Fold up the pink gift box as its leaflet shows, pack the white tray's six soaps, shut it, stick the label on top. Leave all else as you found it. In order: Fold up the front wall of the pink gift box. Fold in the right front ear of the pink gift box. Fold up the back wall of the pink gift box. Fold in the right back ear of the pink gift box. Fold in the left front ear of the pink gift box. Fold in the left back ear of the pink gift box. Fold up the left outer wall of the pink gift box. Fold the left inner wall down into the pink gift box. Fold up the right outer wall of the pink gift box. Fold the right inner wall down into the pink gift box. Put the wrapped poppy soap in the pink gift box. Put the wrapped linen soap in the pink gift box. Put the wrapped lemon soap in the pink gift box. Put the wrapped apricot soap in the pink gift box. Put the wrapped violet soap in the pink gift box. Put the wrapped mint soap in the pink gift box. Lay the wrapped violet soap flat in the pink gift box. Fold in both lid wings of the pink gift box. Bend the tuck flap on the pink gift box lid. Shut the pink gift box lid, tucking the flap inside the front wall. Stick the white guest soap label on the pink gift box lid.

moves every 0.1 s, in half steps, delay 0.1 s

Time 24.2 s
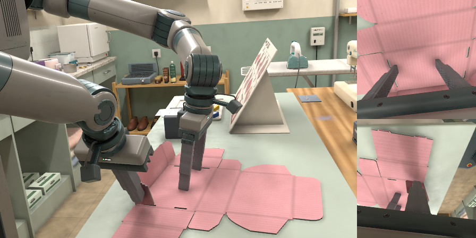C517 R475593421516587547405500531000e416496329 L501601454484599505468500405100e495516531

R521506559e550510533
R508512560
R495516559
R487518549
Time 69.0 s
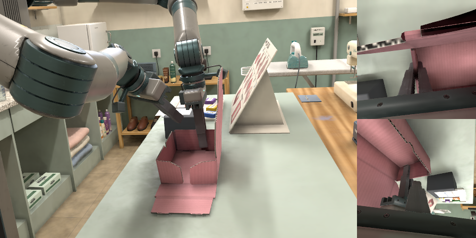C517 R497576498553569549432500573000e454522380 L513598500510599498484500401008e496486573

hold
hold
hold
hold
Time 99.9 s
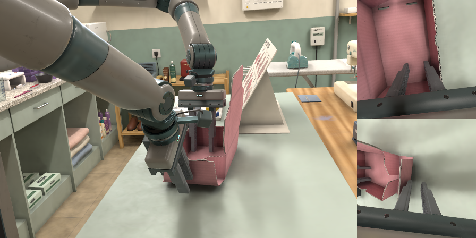C517 R499595435519586547473551418024e442490347 L512601497495599484404500529040e494489577

hold
hold
R498500501
R496494498
R492480486
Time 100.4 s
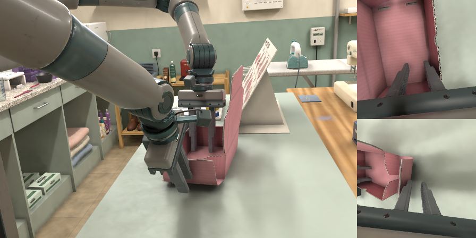C517 R498595435519586547473551418024e442490347 L512601497495599484404500529040e494489577

R489458474501502502500
R486434464500508504500
R489420469499520510504
R495422487497542523500
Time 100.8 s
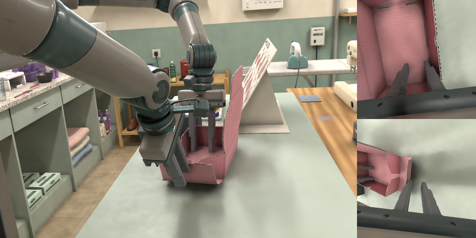C517 R497587430519586547471551419026e438486343 L512601497495599484404500529040e494489577

R501434506496562533500e526432524
R508452525495576538504e539460538
R513468541492582537500e544504543
R515484552491586536504e546552547 L498500501e500508500
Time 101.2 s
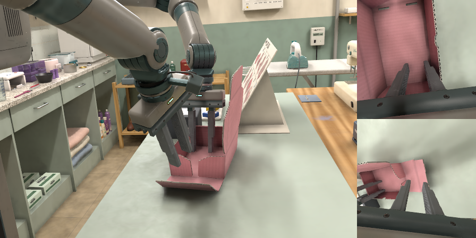C517 R498576432518591538435540436032e440475345 L511601496495599484404500529040e494489577

R519498559492592533500e549586555 L498492501e501498497
R519516563492602530504e554600570 L498480501
R520534560491610528500e559584584 L499472498497500499500
R516548554489614525500e559568595 L499472494496500500500
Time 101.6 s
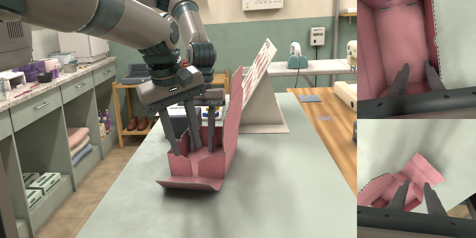C517 R501577442516596523404520481040e448487354 L511599496495599484404500529040e494489577

R512548539490594518500e548544581 L499478491494500501500
R506530522493558509500 L499486491
R501514506
hold
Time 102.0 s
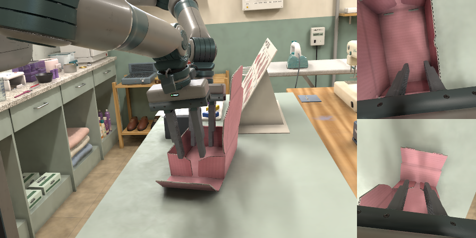C517 R503584448514599510405510529040e456496367 L512597496494598481404500529040e494487579

hold
hold
R497498499
hold
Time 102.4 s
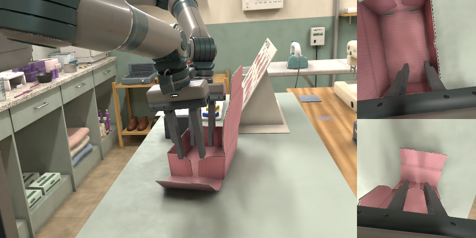C517 R503584448514598510405511530040e457496368 L512596495494598481404500529040e494487579

R495496496 L496498498
hold
hold
hold
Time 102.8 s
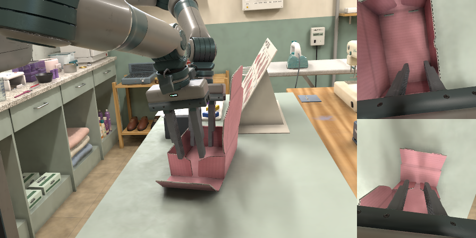C517 R503584448514598510405511530040e456496367 L511596495494598481404500529040e494487579

hold
R498522501 L500514500
R498546504501500502500 L500526500503502501500
R498562504 L499534498
R501556509500500500504 L499532498
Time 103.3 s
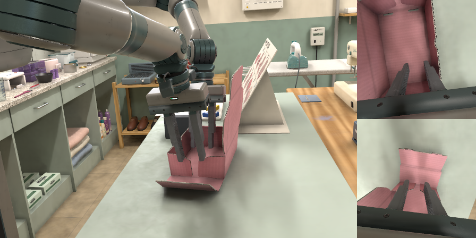C517 R503587448514598510405510530040e456498368 L512598495494598481404500529040e494489578

R505536525 L497528499
R509518543500500500516 L496524500
R516506558
R519502563500502500524 L497524502
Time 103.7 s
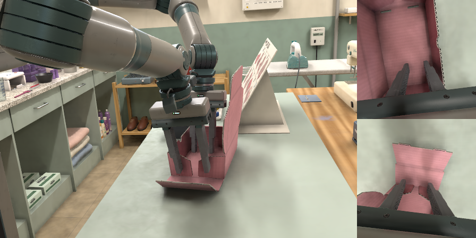C517 R504595452514599510405510530060e458503373 L512601495494598482405500530039e494491576

R519500563
R518498561502500499518
R515498549
R510500536
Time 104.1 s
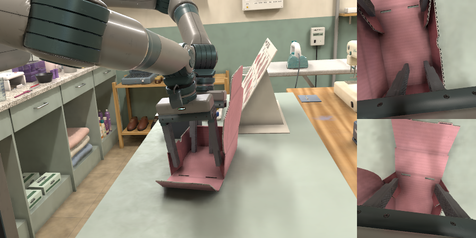C517 R507595462513599510405510531102e462505382 L512601495494598482405500530039e494491576

hold
R501500513
hold
R500500507
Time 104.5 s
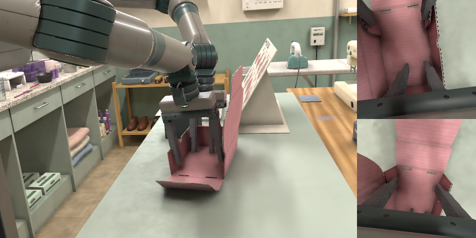C517 R508595465514599510405510530101e463505386 L512601495494598483405500530039e494491576

R497500499
R492500486502500499490
R486498464502500499490
R479496438500500500490e478490443
R476490421500502500490e471482429
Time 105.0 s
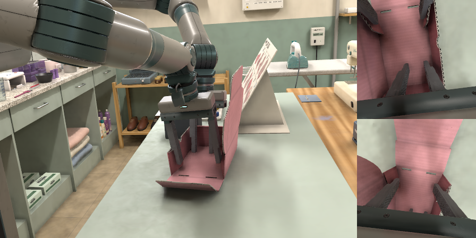C517 R507595464514598510405510530091e462505383 L512601495494598482405500530039e494491576

R475478415500500500460e468474423
R477440425502490499460e470452422
R482404434502474499460
R481408432501446495480e465418421
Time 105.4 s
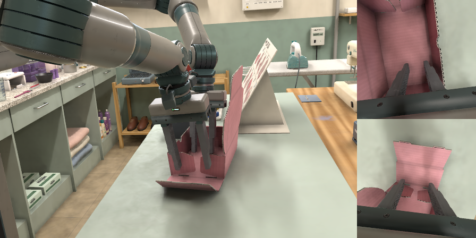C517 R503591450515598511405511529048e457501370 L512601495494598482405500530039e494491576

R477436423502420492479e452432415
R473470416502404487500e442448414
R474488413502400485500e433468414
R475498415503402482491e429484419
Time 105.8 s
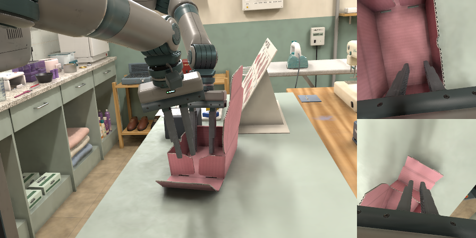C517 R499578435514597519403517482018e446487352 L512601495494598482405500530039e494491576

R475510419504404479500e428498426
R476518424504406479500
R480536440504406475492
R492568475504404472500
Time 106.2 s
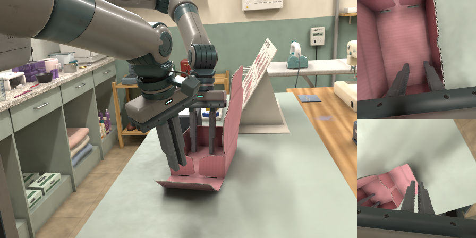C517 R495580423513595527426527438008e437487342 L512601495494598482405500530039e494491576

R501582502504416472500
R505562513503444482500
hold
R502506503
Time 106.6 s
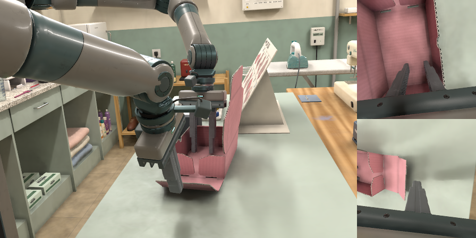C517 R494592420511593536471538412000e433496340 L512601495494598482405500530039e494491576

hold
hold
hold
hold
R501502502
